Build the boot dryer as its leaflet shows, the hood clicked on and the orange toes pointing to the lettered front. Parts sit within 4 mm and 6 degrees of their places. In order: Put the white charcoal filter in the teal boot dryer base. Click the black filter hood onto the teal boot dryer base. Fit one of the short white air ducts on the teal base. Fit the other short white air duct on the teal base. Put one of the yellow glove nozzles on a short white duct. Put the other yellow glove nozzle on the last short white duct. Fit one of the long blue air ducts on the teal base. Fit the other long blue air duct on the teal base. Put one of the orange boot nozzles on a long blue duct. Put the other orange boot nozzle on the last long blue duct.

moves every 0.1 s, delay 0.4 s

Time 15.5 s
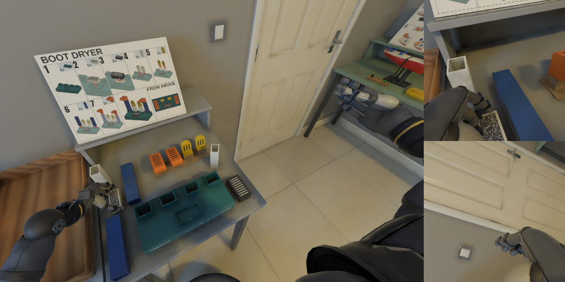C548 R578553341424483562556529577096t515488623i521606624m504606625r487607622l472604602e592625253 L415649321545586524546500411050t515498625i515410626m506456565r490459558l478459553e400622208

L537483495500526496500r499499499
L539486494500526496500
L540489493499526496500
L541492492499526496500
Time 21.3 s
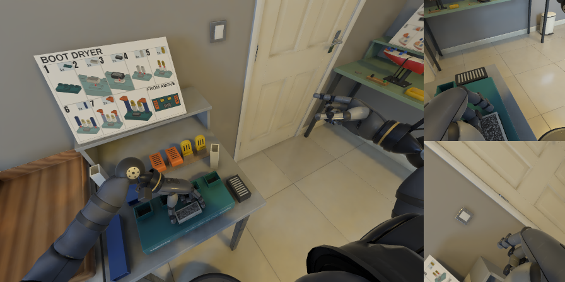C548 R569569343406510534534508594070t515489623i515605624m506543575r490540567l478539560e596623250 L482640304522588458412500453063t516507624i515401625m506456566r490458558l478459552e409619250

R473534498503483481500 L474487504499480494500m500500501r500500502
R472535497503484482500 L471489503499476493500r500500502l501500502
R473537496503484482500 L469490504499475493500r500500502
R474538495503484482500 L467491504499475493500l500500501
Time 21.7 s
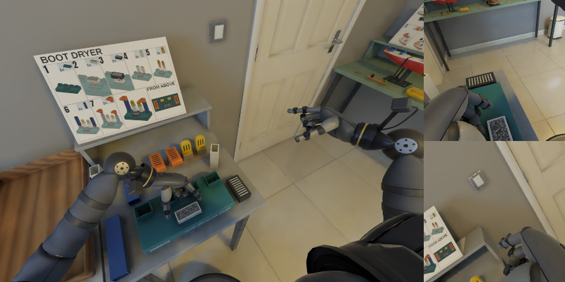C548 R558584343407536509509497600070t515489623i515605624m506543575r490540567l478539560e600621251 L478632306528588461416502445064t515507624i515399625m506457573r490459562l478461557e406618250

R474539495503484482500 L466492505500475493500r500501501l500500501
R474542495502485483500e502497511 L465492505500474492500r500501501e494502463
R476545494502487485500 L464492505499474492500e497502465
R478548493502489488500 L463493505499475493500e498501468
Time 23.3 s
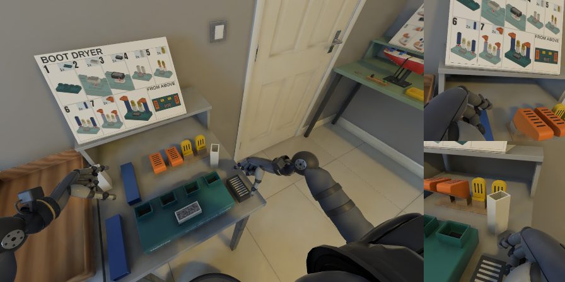C548 R529644334449582474454500589070t515489623i515605624m506543575r490540567l478539560e600621256 L421616318564562546554507416064t515507624i515399625m506457574r490460566l479461560e403623202

L486497503500493499500
L492499502
L497500501500499500500
L500500500
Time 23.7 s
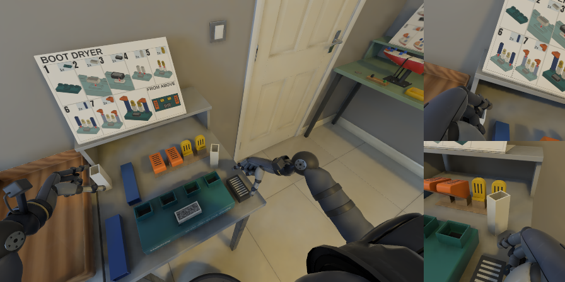C548 R529644334449582474454500589070t515489623i515605624m506543575r490540567l478539560e600621255 L411614319552557563577500436064t515507624i515399625m506457574r490460566l479461560e414629205

hold
hold
hold
hold
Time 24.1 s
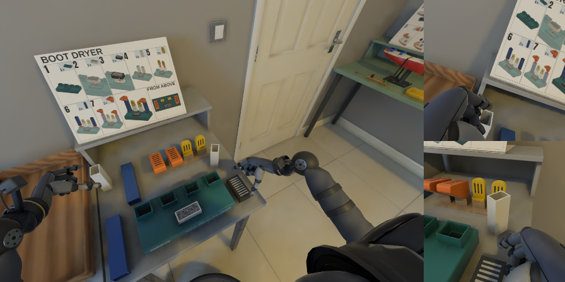C548 R529644334449582474454500589070t515489623i515605624m506543575r490540567l478539560e600621255 L407613320550557565580500439064t515507624i515399625m506457574r490460566l479461560e415630206

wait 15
R499507500500500499500
R497515499
R496516499
R497513498
R498510498
R498508499
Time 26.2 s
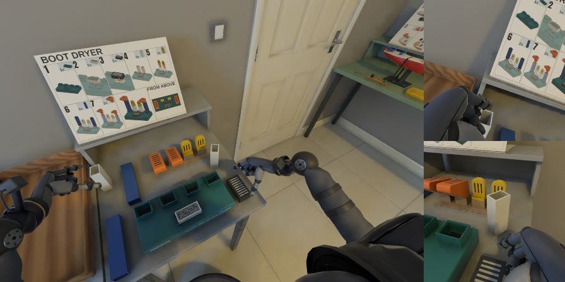C548 R529645334449582474454500589070t515489623i515605624m506543575r490540567l478539560e599621255 L408613320550557565579500439064t515507624i515399625m506457574r490460566l479461560e415630206

R498506499
R499505499
R499504499
R499502500
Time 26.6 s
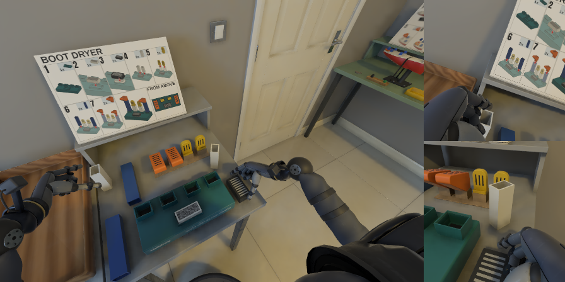C548 R528651334449582474454500589070t515489623i515605624m506543575r490540567l478539560e598622254 L408613320550557565579500439064t515507624i515399625m506457574r490460566l479461560e415630206

R500501500
hold
hold
hold
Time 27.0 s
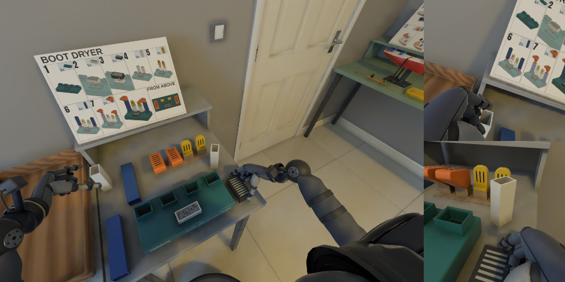C548 R527653333449582474454500589070t515489623i515605624m506543575r490540567l478539560e597623253 L408613320550557565579500439064t515507624i515399625m506457574r490460566l479461560e415630206

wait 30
Rt500503501i500495501
Rt500510501i500491501
Rt500509501i500491501
Rt500512503i500488503m500500499r500500499l500501499
Rt500528503i501471503m500500497r500500497l501500497
Rt502545500i503454499l501500497
Rt502549498i503452497m500500497r500500497l501501497
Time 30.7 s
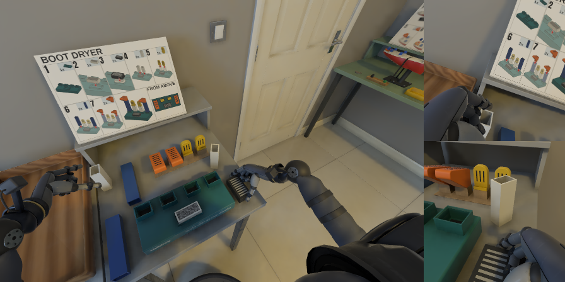C548 R527654333449582474454500589065t515492624i515601625m506543575r490540567l478539560e597623253 L408613320550557565579500439064t515507624i515399625m506457574r490460566l479461560e415630206

Rm500500497r500500497l501500497
Rm500500497r500500497l501500498
Rm500500497r500500497l500500498
hold
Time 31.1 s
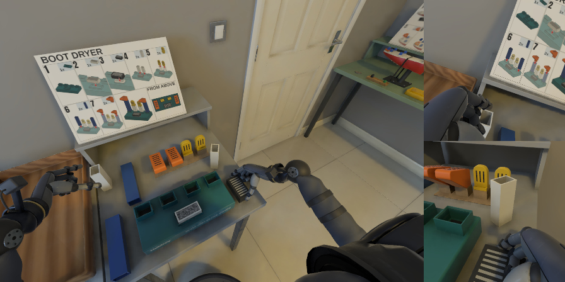C548 R527653333449582474454500589062t515494624i515598625m506543572r490540564l479539558e597623253 L408613320550557565579500439064t515507624i515399625m506457574r490460566l479461560e415630206

Rm500500497r500501497l500500498
R500494500
R500486500m500500497r500501498l500501498
R499474499500499500500
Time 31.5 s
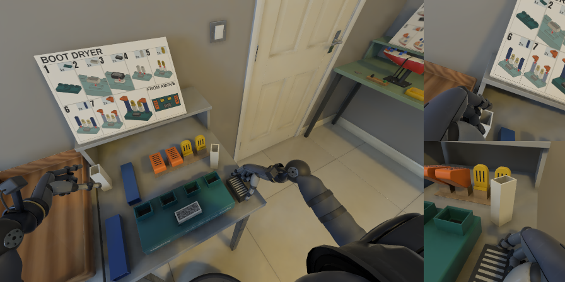C548 R527653333450582473454500589062t516494625i516599625m506543568r490540560l479540554e597623254 L408613320550557565579500439064t515507624i515399625m506457574r490460566l479461560e415630206

R497463497500497500500m500501498r499501499e506495511
R494457495500491500500e507493520
R490457492500483500500m500501499r500501499l500501499
R485464489500477500500
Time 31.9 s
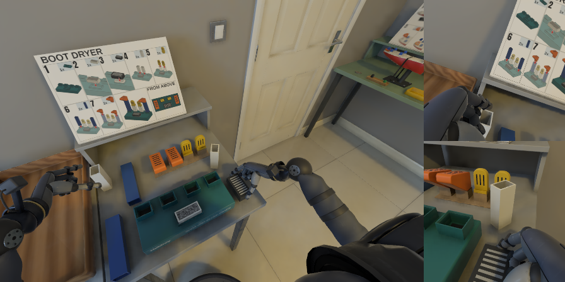C548 R527649333450582473454500589062t515494625i516599625m506544565r491541558l479540552e598622254 L408613320550557565579500439064t515507624i515399625m506457574r490460566l479461560e415630206

R481473488500474500500
R477481487500473500500r499501499
R474487485500473501500
R471491484499473501500
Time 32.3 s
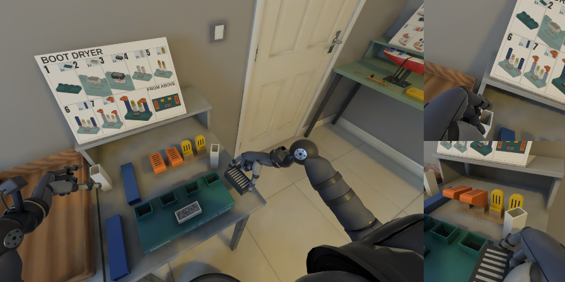C548 R524632330456583465438500579062t515495625i516599625m506545563r490542557l478541551e601619263 L408613320550557565579500439064t515507624i515399625m506457574r490460566l479461560e415630206

R468495483499473500500
R466499483500473500500
R465501483500473500500
R464503483500474500500e456505526
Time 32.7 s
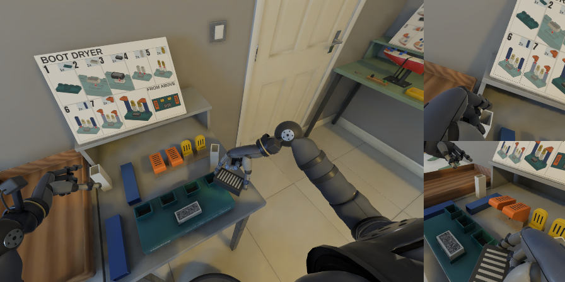C548 R514624323473583451412500548062t515495625i516599625m506545563r490543556l478542551e598616280 L408613320550557565580500439064t515507624i515399625m506457574r490460566l479461560e415630206

R465505483500474500500
R467506484500474501500e460496524
R469507486501474501500e466487527
R472510488501477500500e470484524
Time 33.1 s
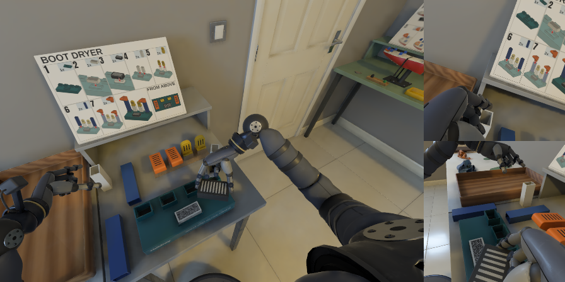C548 R500624316495582443400501509062t515495625i516599625m506545563r490543556l478542551e584616294 L408613320550557565580500439064t515507624i515399625m506457574r490460566l479461560e415630206

R476511489500480500500e471489517
R483512491500487500500
R490513495500493500500
R495510498
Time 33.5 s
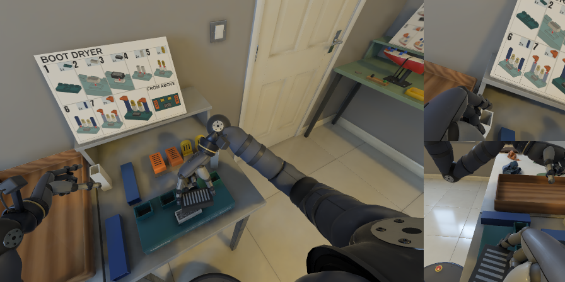C548 R487627309517583446405500470062t515495625i516599625m506545563r490543556l478542551e566614305 L408613320550557565580500439064t515507624i515399625m506457574r490460566l479461560e415630206

hold
hold
hold
R501501498
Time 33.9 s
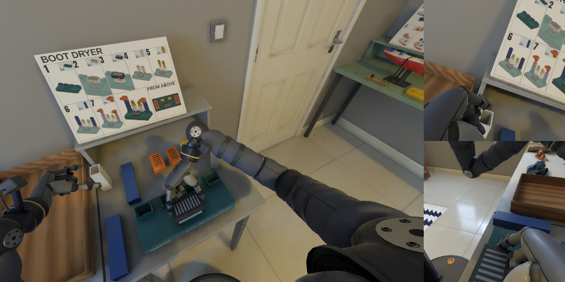C548 R481632306527582450412501453062t515495625i516599625m506545563r490543556l478542551e556612310 L408613320550557565579500439064t515507624i515399625m506457574r490460566l479461560e415630206

R502502498501500500500
R502504498
R501507499
R500508500
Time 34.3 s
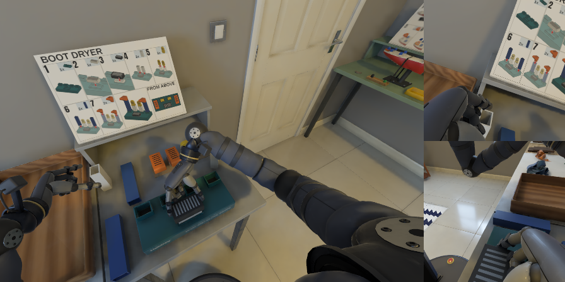C548 R481633306527582450411501454062t515495625i516599625m506545563r490543556l478542551e556612310 L408613320550557565579500439064t515507624i515399625m506457574r490460566l479461560e415630206

R500507500
R500506500
R500505500
R500505500
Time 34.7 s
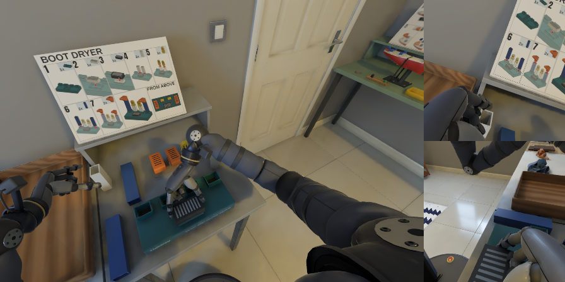C548 R481635306527583451411501454062t515495625i516599625m506545563r490543556l478542551e557613309 L408613320550557565579500439064t515507624i515399625m506457574r490460566l479461560e415630206

R500506500
R500506500
R500505500
R500503500
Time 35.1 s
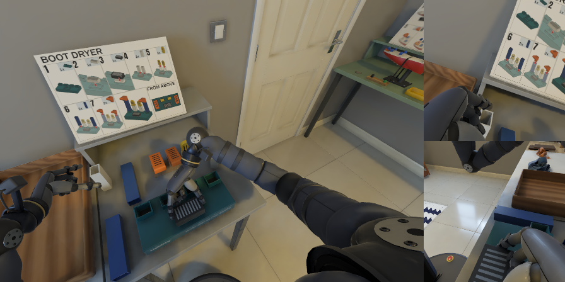C548 R481638306527583451411501454062t515495625i516599625m506545563r490543556l478542551e557613308 L408613320550557565579500439064t515507624i515399625m506457574r490460566l479461560e415630206

hold
hold
R500504500
R500507500
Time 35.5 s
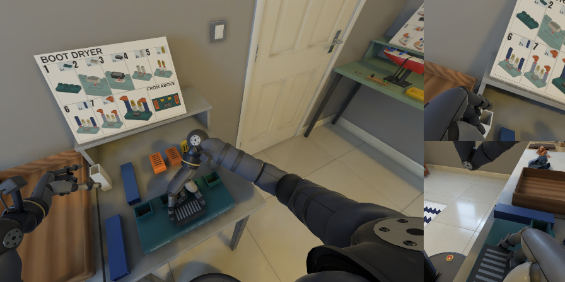C548 R481640306527583451411501454062t515495625i516599625m506545563r490543556l478542551e557614308 L408613320550557565579500439064t515507624i515399625m506457574r490460566l479461560e415630206

R500510500
R501512499
R501513499
R501514499
R501514498
